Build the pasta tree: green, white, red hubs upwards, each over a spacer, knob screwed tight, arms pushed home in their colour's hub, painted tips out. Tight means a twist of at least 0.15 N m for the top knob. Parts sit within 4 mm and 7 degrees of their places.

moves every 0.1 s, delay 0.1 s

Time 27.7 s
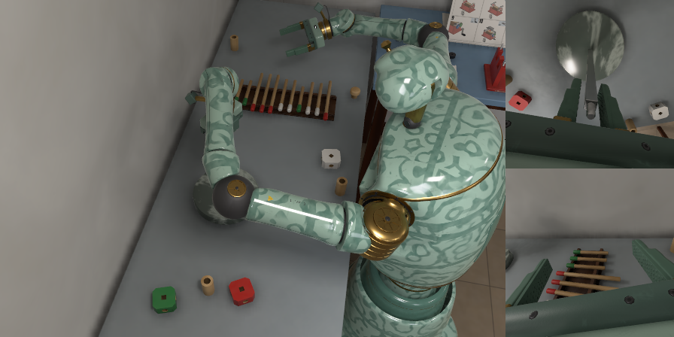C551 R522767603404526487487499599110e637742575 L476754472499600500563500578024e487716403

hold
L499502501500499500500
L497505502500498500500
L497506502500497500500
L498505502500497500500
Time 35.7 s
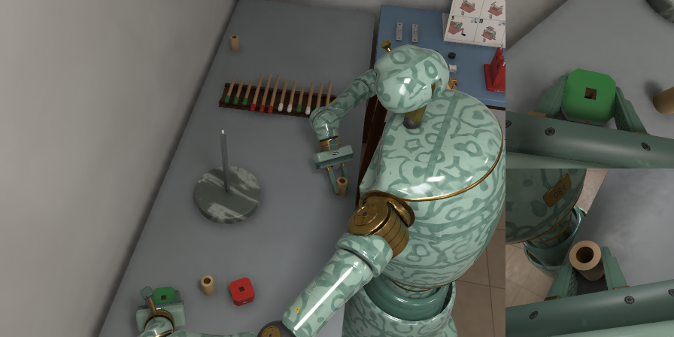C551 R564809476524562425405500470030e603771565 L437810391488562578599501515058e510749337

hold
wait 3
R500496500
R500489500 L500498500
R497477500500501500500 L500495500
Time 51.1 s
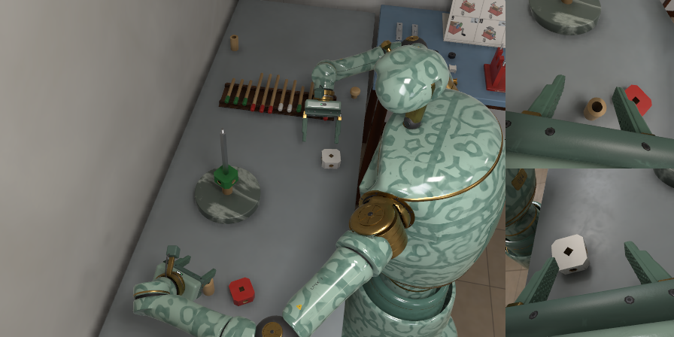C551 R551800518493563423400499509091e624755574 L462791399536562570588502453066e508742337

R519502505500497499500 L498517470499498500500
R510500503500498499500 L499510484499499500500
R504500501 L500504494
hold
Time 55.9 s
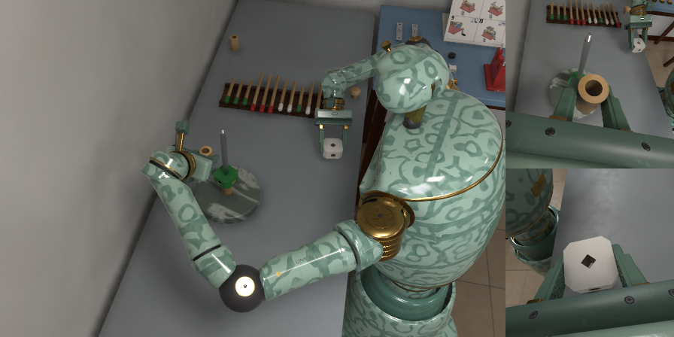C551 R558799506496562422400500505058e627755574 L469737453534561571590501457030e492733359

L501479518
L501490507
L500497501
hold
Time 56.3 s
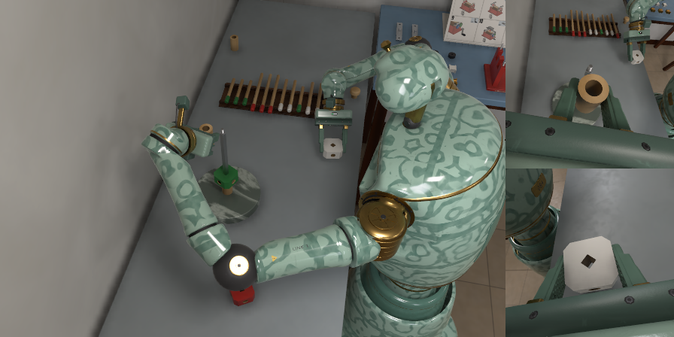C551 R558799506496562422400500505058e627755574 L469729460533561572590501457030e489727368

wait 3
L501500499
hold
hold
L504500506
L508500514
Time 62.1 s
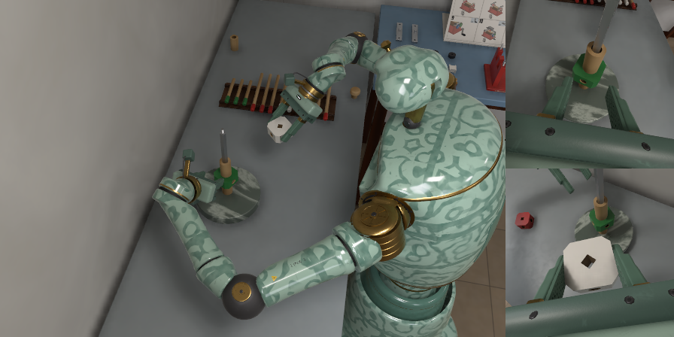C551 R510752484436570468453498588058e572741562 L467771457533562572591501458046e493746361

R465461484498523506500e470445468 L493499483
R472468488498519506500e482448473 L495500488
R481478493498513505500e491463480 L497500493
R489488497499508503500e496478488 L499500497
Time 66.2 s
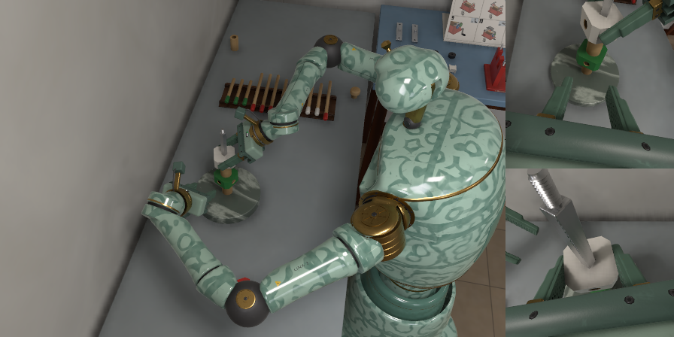C551 R473768475421561494493500600058e551728541 L463771448533562571591500458046e494744357

hold
hold
R501499500500500500500
R503497500 L501499500500500501540
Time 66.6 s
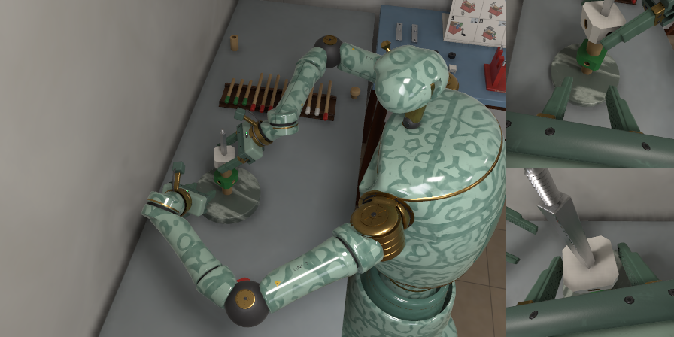C551 R473769475421561494493500600074e551729540 L463771448533562571591500458046e494744357

R505496501 L501500500500500501540
R511491501 L501500500500500500540
R520484501 L501499500500500500512
R526477502
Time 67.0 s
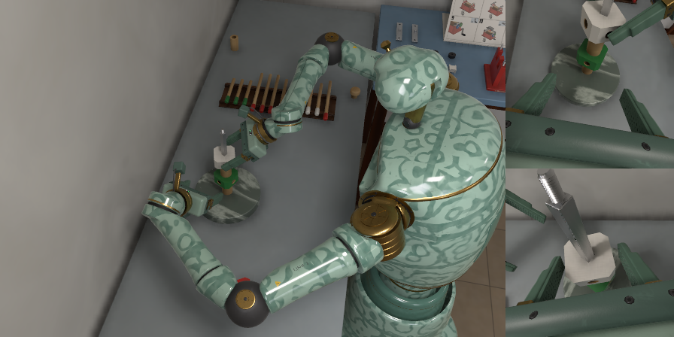C551 R476766475421561494493500600074e552727542 L463771448533562571591501458091e494745357

R527472502
R522475502500500499471
R514484501 L500500499
R507496500
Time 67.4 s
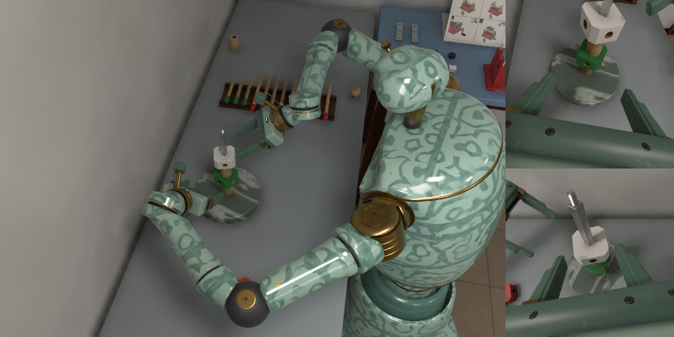C551 R486755476421561494493500600050e556719546 L463770448532562571591501458091e494744357

R503505500
R501507500
R500503500
hold
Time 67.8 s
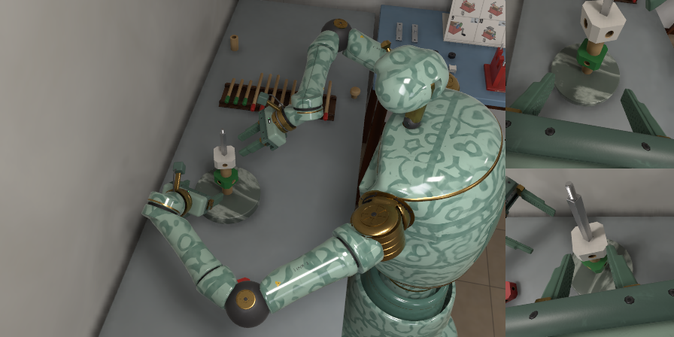C551 R487757476422562494493500600045e556719546 L463771448532562571591501458091e494744357

hold
B499500501
B492499506
L501499500 B480497516
B466495526
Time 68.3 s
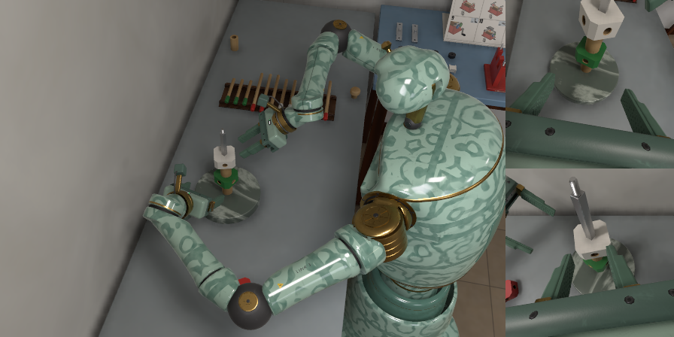C551 R488758474422562493491500600045e556719545 L465771446532562572591501459091e496744355

R504497498500500501500 L503497498501500500500 B454492536
B447490541
B443490544
B444491543
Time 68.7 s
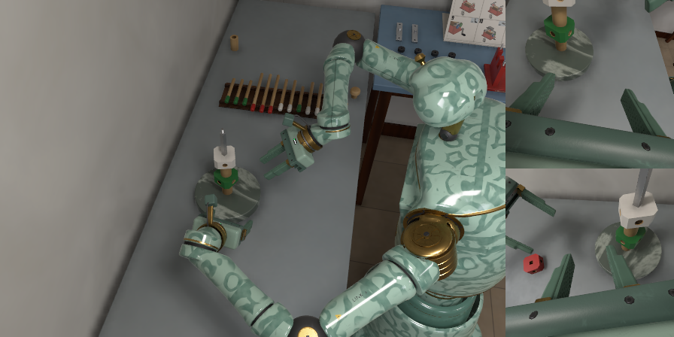C551 R506757453423561484480500598045e564719533 L485771422524561575595501469091e523745338

B449492540
R500500500 B457493534
B468495525
B482497513
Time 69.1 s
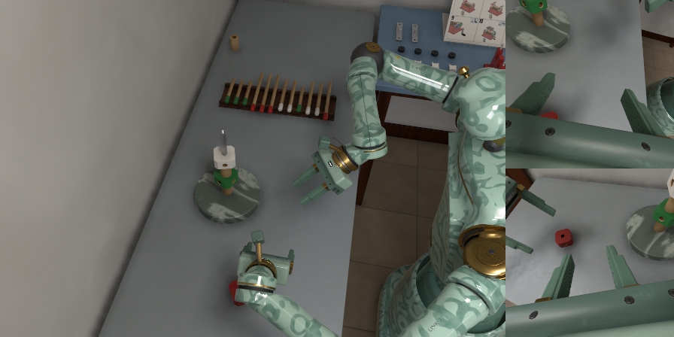C551 R525757434425561475469500595045e574719520 L509770401514561578598501481091e558745321

hold
hold
hold
hold
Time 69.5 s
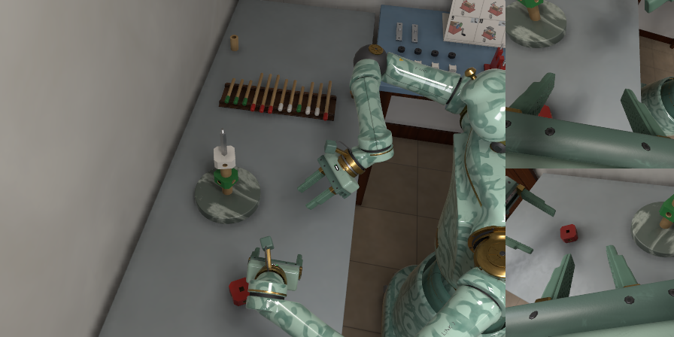C551 R527757432425562474468500595045e576719517 L511771399514562578598501482091e565745318

hold
hold
hold
hold
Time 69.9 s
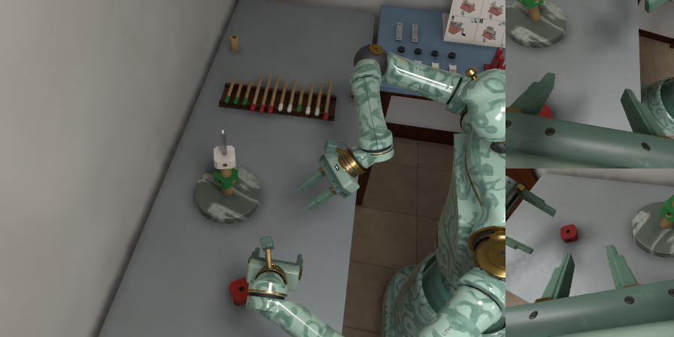C551 R528757432425561474467500595045e576719517 L511771399514562578598501482091e565745319

L496507496499496500500
L489517491499491500500
L480530484499484500500
L472541478499477501500
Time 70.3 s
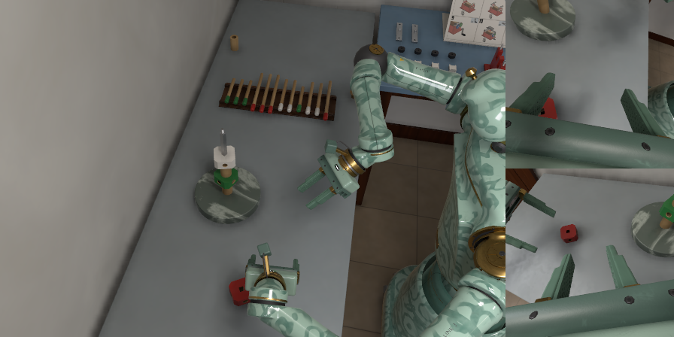C551 R528757432425561474467500595045e576719518 L507776396506562578600501492091e566746318

L469546475499474501500
L470545475500475501500
L478534480501481501500
L486521487501487501500
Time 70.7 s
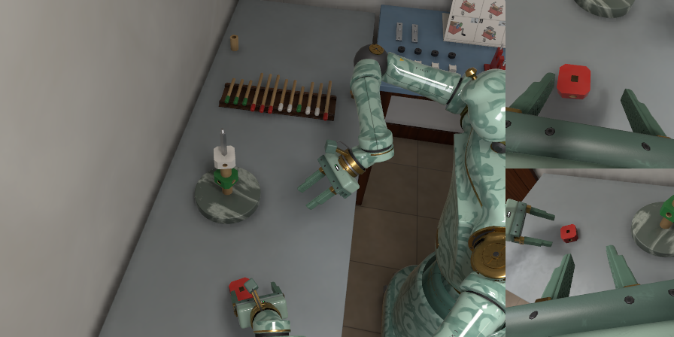C551 R528757432425561474467500595045e576719518 L495796386478563575596501527091e571753314

L493510494
L498503498500498500500
hold
hold
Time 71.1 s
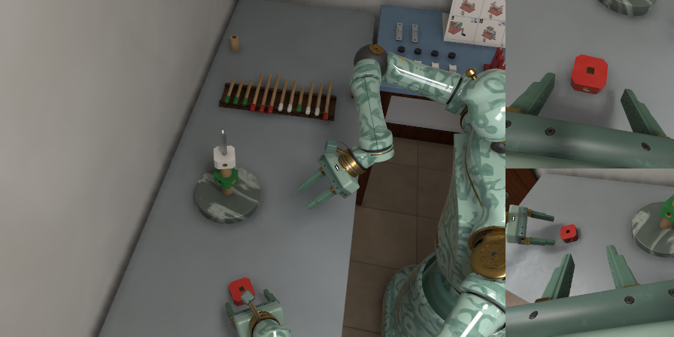C551 R528757432425561474468500595045e576719518 L492800384472562573594501535091e573755314

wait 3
L500498501
hold
hold
L501500500
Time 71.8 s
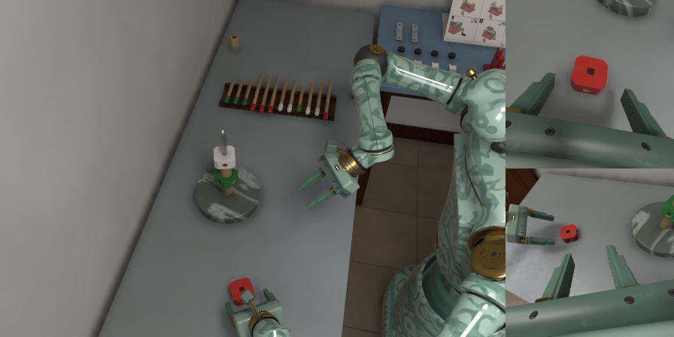C551 R528757432425561474467500595045e576719517 L492799384471562573594501535091e573755314

hold
L500502503
L498505507
L495511514
L492517521
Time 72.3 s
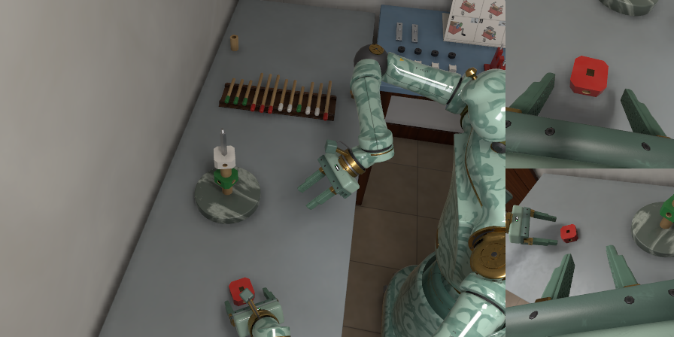C551 R528757432425561474468500595045e576719517 L491801386471562573594501535091e572756315

L492519523
L493516520
L495510514
L498505508
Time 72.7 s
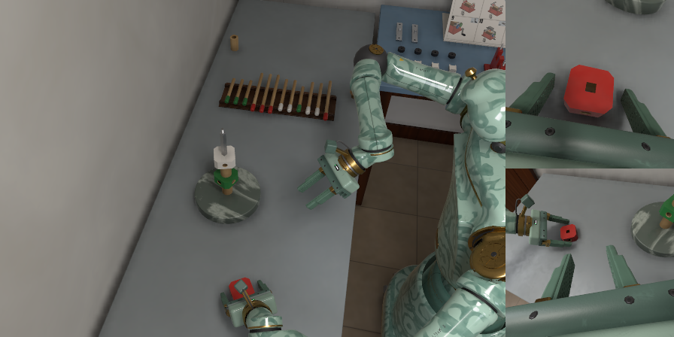C551 R528757432425561474468500595045e576719517 L487809395472562573594501535091e567761323

L499502503
L500501501
hold
L501499500500500500460
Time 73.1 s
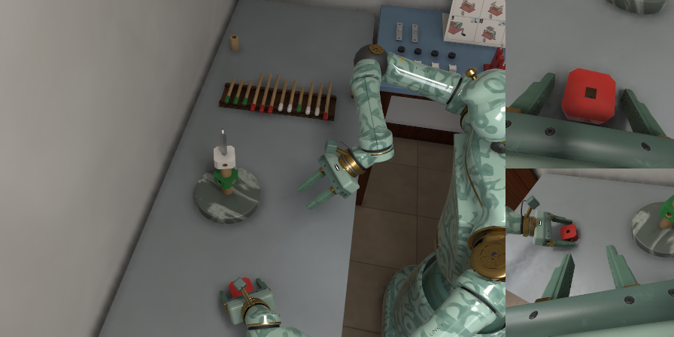C551 R528757432425561474467500595045e576719517 L487810397472562573594501535091e566762325

L501499500500500500460
L500499500500500500460
L500499500500500500460
L501499500500500500490
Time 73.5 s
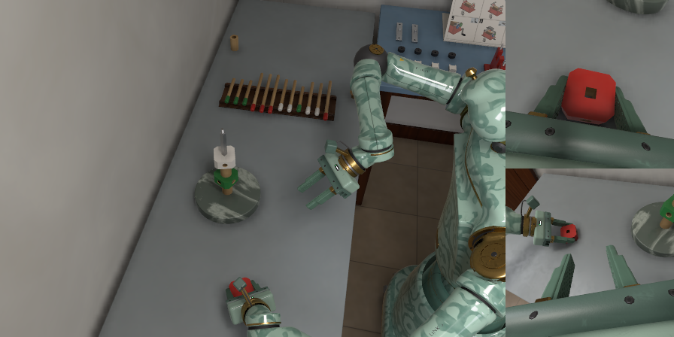C551 R528757432425561474467500595045e576719517 L487810397472562573594501535058e566762325

L501499500500500500490
L500499500500500500490
hold
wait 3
R502501509 L501498500
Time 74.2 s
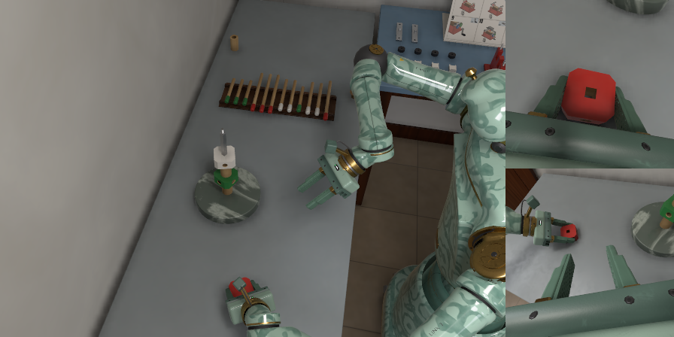C551 R528757432425561474468500595045e576719518 L487810397472562573594501535058e566762325

R503504520 L501497500
R505508536 L501493500
R506511550 L501489500
R507512558 L501483501
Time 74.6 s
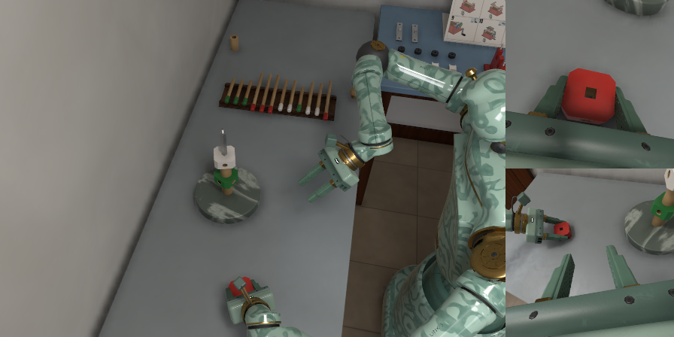C551 R529759441425561474468500595045e580722526 L487809397472562573594501535058e566761325

R508512561e543512552 L501478502
R508512561e549510549 L502473505500499500500
R508513560e552511542 L504471507
R508514562500502499500e554510535 L506469511500498500500
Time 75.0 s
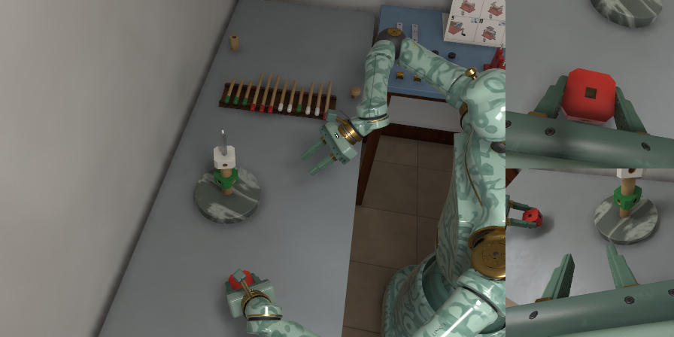C551 R532765468425561474467500595045e599728549 L487800398471562573593501536058e566757323

R507513562500505499500e554508529 L507469515500498500500
R507512562501508498500e550505522 L508470517500498500500
R507513563501511497500e545503516 L508470518500497500500
R507514564500514497500e542503512 L508470519500497500500
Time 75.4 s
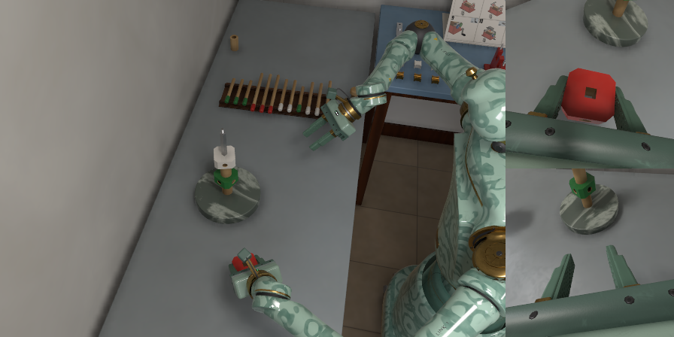C551 R536771495425563479474500597045e623731562 L490787404469562572592501539058e565752321

R507513564500515497500e538503508 L508470519500497500500
R508512564501515498500e534501505 L509469519500497500500
R508513563501515498500 L509470518500497500500
R507514563501515499500 L508470518501497500500
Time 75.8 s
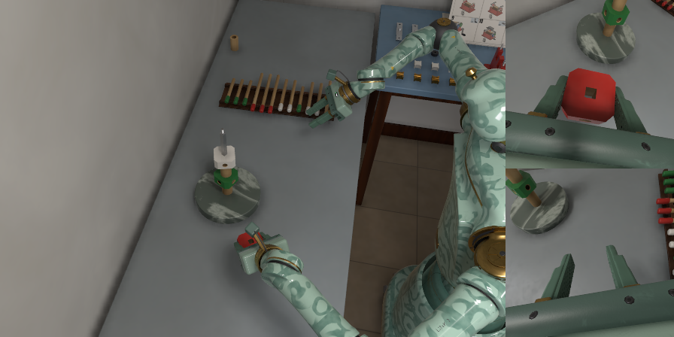C551 R540777524425566496495501600045e640732566 L494773412465562570590502544058e562746322

R508513564501515499500 L508470519501497500500
R509512564500515499500 L508470519500497500500
R508513563500515500500 L509470519500497500500
R508513563501515501500 L508470518500497500500e491482511
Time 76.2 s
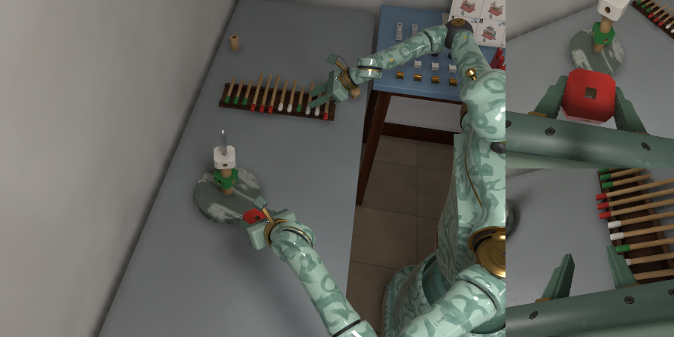C551 R543783553427567513518500598045e651733566 L497760421462562569588501548058e559741325

R508513563501514501500 L508470518500497500500
R508513562501514501500 L509470518500497500500
R508513562501515501500 L509470519500497501500
R508513562501515501500 L508471519500497501500
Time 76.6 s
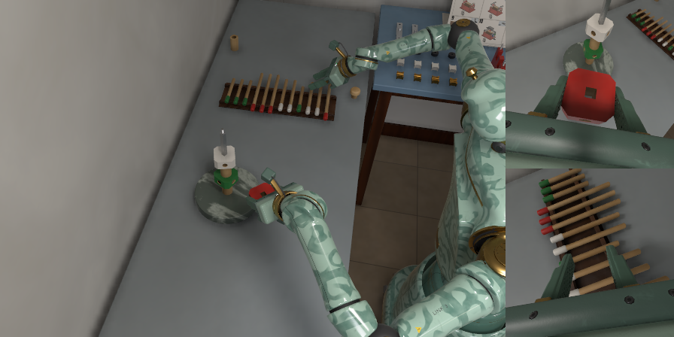C551 R547789581431566529539500592045e654733566 L501747429458562567585501552058e555734331

R508513562501515502500 L508472517500497500500
R508512561502514503500 L507476514
R507510556502513503500 L505481511500498500500
R505507541501510502500 L503487507
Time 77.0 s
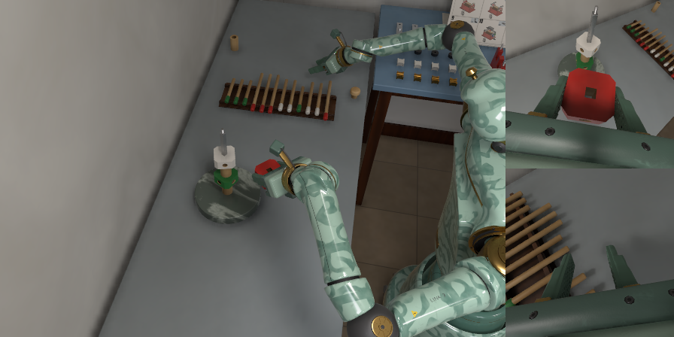C551 R552795609437564545558500581045e651735566 L504735437456562565583501556058e551727338

R503504525501506501500e489500500 L502492504
R501501511501503501500
R500499503
hold
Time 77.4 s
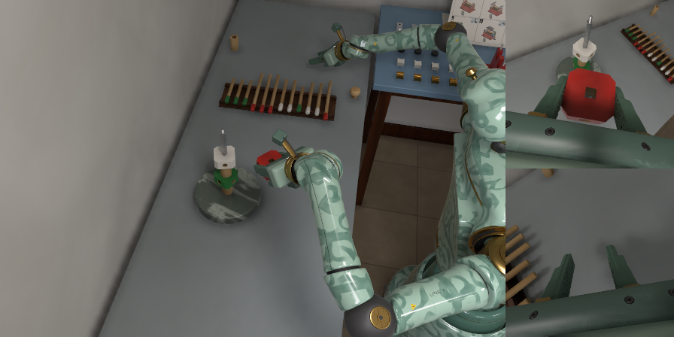C551 R553798622441562552566501575045e646736566 L505731439455562564582501557058e550724340

L501499500
hold
hold
R499499499
hold
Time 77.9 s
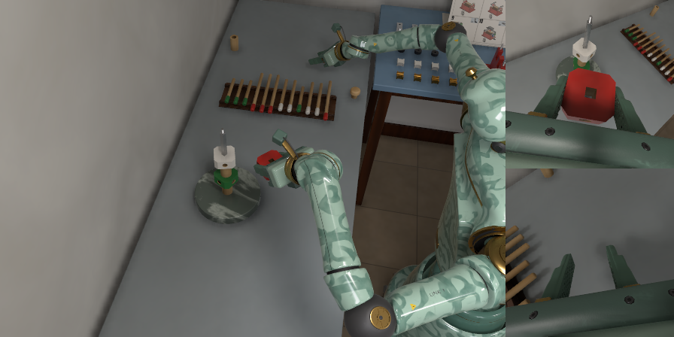C551 R554798622441562552566500575045e646736566 L505731439455562564582501557058e550724340

hold
hold
B501498502
B504490506
B508479512
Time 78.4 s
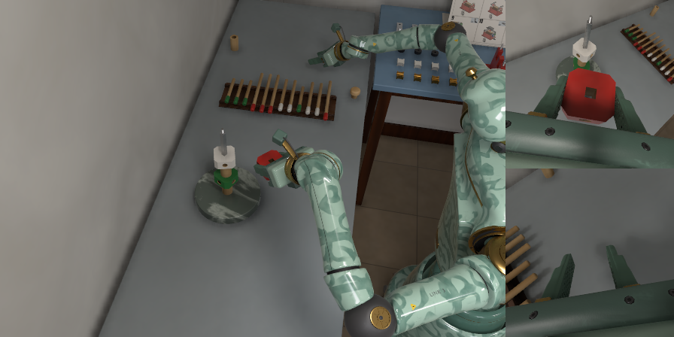C551 R553798622441562552566500575045e646736566 L505731439455562564582501557058e550724340

B512469518
B515460523
B518453528
B521448531
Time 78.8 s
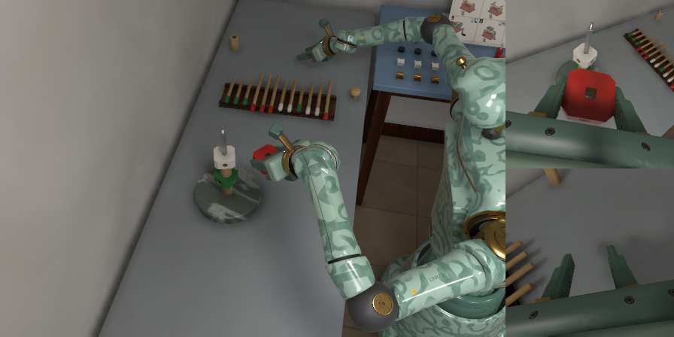C551 R540798629438562549562500578045e636736579 L502731444451562562579501561058e553724348

B523445533
B523445533
B522446532
B521448531
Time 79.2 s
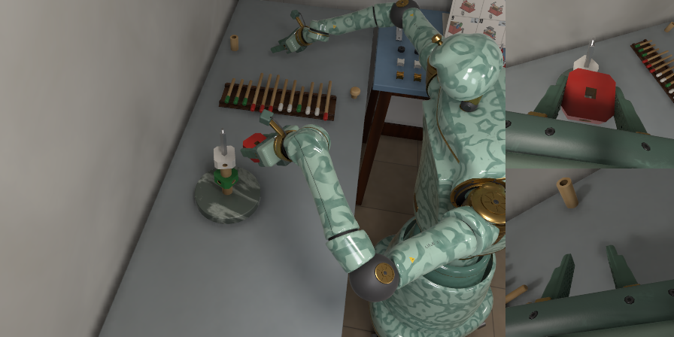C551 R515798642434562542554500584045e615736601 L495731454445562556573501569058e556724363

B518454528
B515461523
B512470517
B508480512
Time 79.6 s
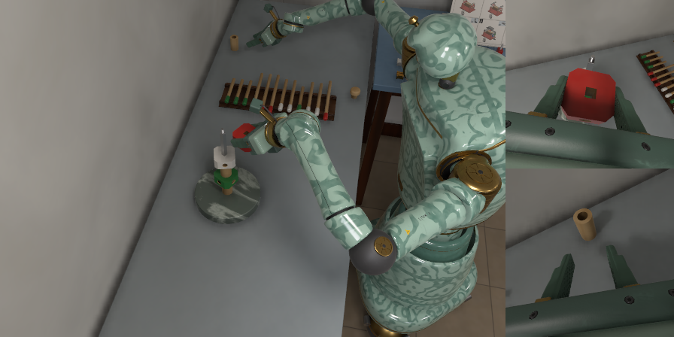C551 R492798650430562536547501588045e596736618 L489731462441562551566501575058e557724376

B504490506
hold
hold
hold
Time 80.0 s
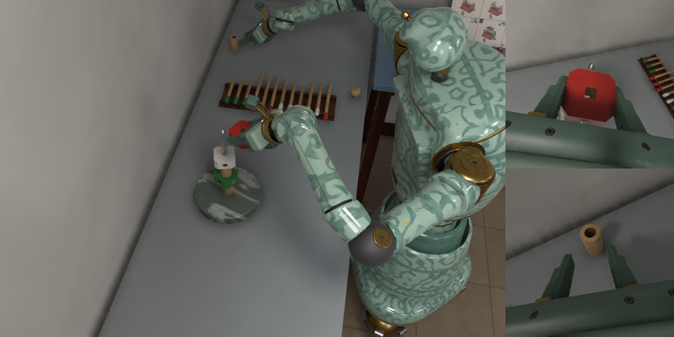C551 R486798652430562535545500589045e590736622 L487731463440562550565501576058e557724379

hold
hold
hold
R496502503
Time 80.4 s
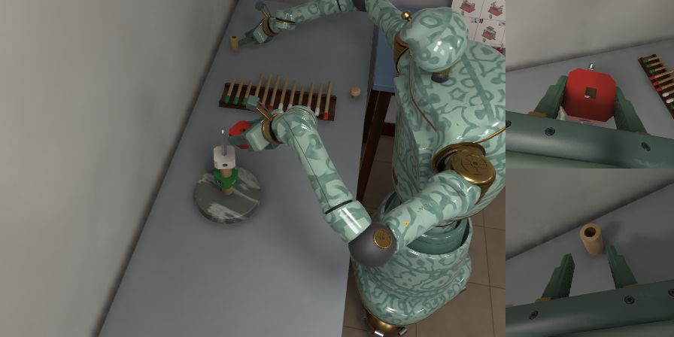C551 R486798652429562535545500589045e591736622 L487731463440562550565501576058e557724379

R491507507
R484514511
R479517513
R480516511
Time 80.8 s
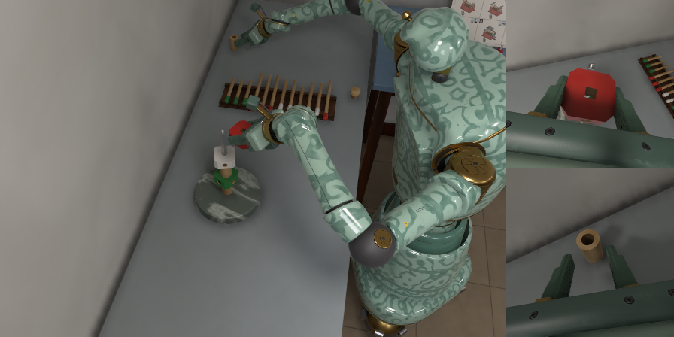C551 R481803656430562535545501590045e585738620 L487731463440562550565501576058e557724379

R484513509
R490508506
R495503503
R498500502501500500500
